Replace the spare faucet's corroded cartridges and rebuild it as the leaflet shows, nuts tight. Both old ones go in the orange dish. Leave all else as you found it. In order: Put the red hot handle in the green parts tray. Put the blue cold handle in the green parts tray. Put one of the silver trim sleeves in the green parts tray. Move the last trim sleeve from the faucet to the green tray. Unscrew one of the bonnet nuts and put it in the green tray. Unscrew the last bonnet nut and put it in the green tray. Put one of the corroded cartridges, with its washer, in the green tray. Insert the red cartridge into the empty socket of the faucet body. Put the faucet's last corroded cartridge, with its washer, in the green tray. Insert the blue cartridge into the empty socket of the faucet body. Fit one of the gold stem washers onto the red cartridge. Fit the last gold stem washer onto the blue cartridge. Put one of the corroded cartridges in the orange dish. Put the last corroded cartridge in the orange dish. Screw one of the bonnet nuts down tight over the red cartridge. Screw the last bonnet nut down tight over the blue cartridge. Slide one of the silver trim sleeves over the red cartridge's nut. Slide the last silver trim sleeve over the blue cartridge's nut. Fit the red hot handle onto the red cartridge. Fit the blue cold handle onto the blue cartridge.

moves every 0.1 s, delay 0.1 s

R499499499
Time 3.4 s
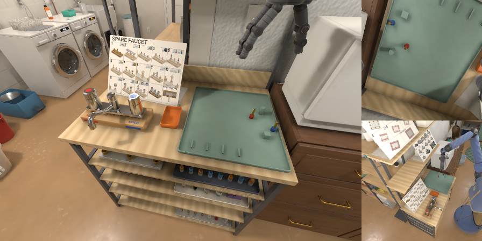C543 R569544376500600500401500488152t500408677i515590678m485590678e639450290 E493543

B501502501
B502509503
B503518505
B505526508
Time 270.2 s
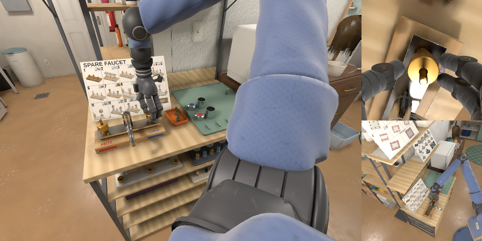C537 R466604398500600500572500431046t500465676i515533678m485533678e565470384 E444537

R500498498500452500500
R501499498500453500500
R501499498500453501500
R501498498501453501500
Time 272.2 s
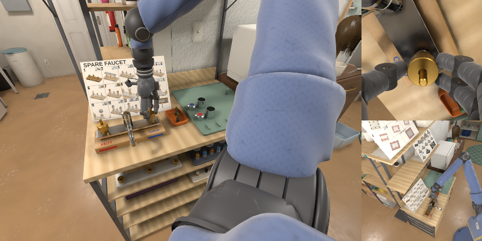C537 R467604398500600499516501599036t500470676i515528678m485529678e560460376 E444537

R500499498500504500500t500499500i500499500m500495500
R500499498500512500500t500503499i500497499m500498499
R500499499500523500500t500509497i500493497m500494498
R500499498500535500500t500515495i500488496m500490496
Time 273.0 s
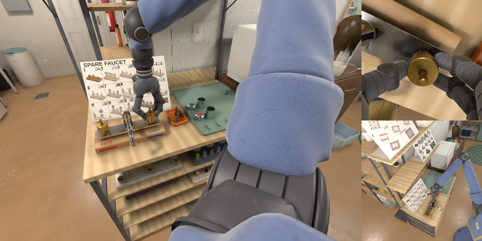C537 R466604398500600500577500564031t500472676i515526678m485525678e562463379 E444537

R500498499500549500500
R500498499500549500500
R500498499500549500500
R499498499500549500500
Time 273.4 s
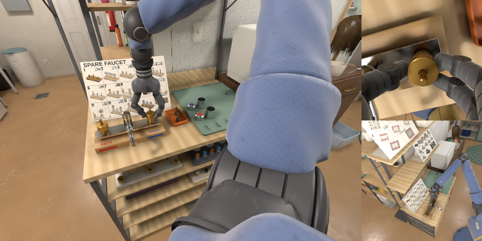C537 R466604398500600500600500497030t500472676i515526678m485525678e564467382 E444537

R499498499500549500500
R500498499500549500500
R500498499500549501500
R500498499500549501500
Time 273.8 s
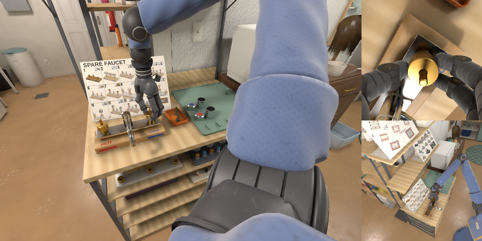C537 R466604398500600500572500431030t500473676i515526678m485525678e565471384 E444537

R500498499500549500500
R500498499500549500500
R500498499500549500500
R500498499500549500500
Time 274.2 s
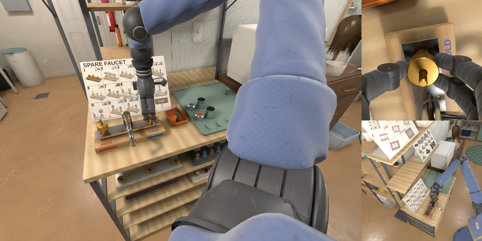C537 R466604399500600500507500400030t500473676i515526678m485525678e567475387 E444537

R500498499500548500500
R500498499500549500500
R500498499500549500500
R500498499500549500500
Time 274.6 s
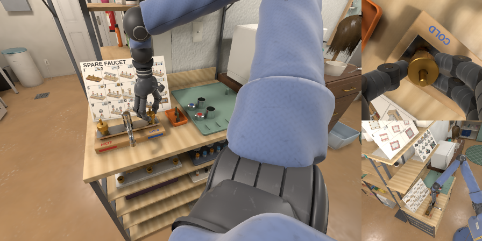C537 R466604399500600500438500421030t500472676i515526678m485525678e568478389 E444537

R500498499500549500500
R500498499500548500500
R500498499500549500500
R500498499500549500500
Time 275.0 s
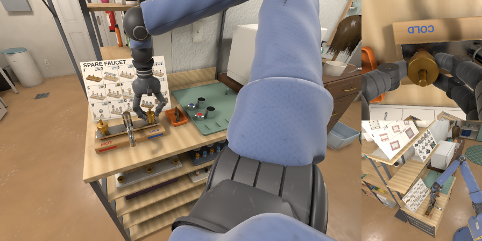C537 R466604399500600500402500482030t500472676i515526678m485525678e569482391 E444537

R500498499500549500500
R500498498500549500500
R500498498500549500500
R500498499500540500500
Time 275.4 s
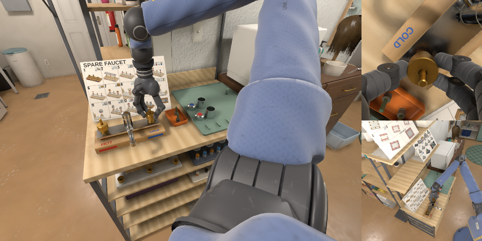C537 R467604398500600500415500553030t500472676i515526678m485525678e570484392 E444537

R500498499500521500500
hold
hold
Rt500511496i500491497m500492497
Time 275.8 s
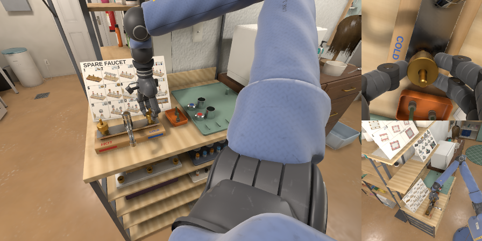C537 R467604398500600499440501580030t500472676i515526678m485525678e571486393 E444537

R500498499501497500500t500504499i500496499m500497499
R500498499501490500500t500499500i500501500m500501500
R501498499500481500500t500498500i500502500m500502500
R501498499500468500500t500497500i500503500m500504500
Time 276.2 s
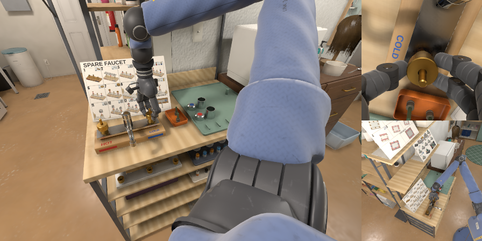C537 R467604398500600500435500576032t500471677i515526678m485525678e571485393 E444537

R500498499500458500500t500497500i500504500m500504500
R500498499500453500500t500495500i500506500m500507500
R500499499500452500500t500497500i500505500m500505500
R500499499501452500500i500503500e500499499
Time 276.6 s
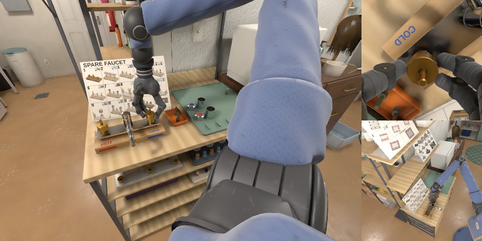C537 R467604398500600499404501529041t500467677i515531678m485530678e570483391 E444537

R500498500501453500500
R500498499500453500500
R499498499500453500500
R499499499500453500500
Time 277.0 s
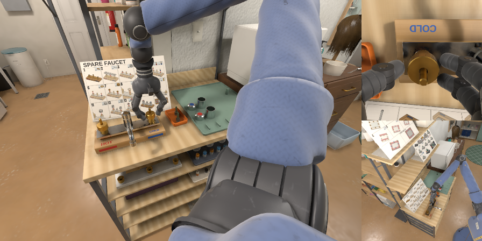C537 R467604399500600500409500459046t500465677i515534678m485533678e569480390 E444537

R499499499500452500500
R499498498501453500500
R499498498501452500500
R500498498500453500500
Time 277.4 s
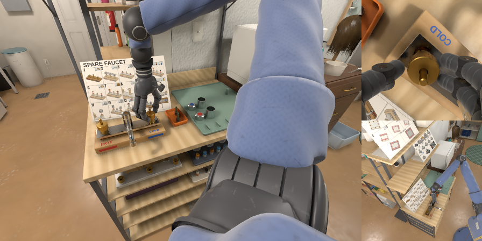C537 R466604399501600500458500409046t500465677i515534678m485533678e567477388 E444537

R500499498500453500500
R500499498500453501500
R500498498500452501500
R500498498501453500500
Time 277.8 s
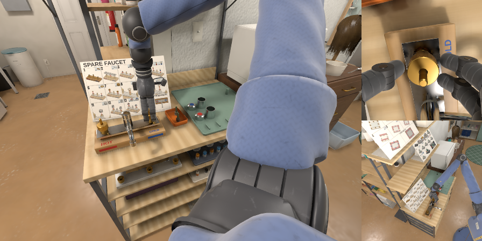C537 R466604399500600500527500404046t500465677i515534678m485533678e566473386 E444537

R500498497501452500500
R500498497500453500500
R500498498500453500500
R501498498500453500500
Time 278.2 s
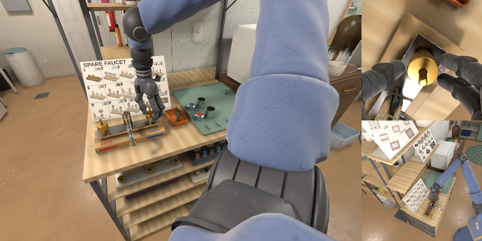C537 R466604398500600500583500445046t500465677i515534678m485533678e565470384 E444537

R501499498500453500500
R501498498500453501500
R501498498500453500500
R501498498501452500500
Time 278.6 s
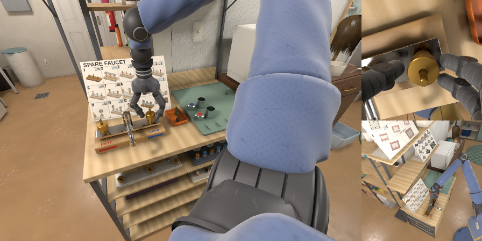C537 R466604398500600500599500513046t500465677i515534678m485533678e563466381 E444537

R500499499501453500500
R501498499500453500500
R501498499500452500500
R501498499500452501500
